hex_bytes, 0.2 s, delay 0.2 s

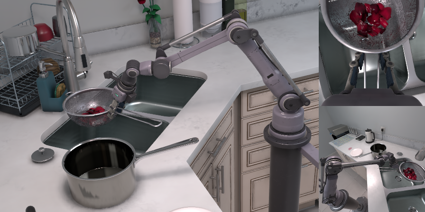R -241 980 1742, -38 87 30, 63 0 78, 37. Camera 1039, -4 49 87, 100 8 0

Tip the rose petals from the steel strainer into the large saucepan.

8397B56E18717F3755BDB
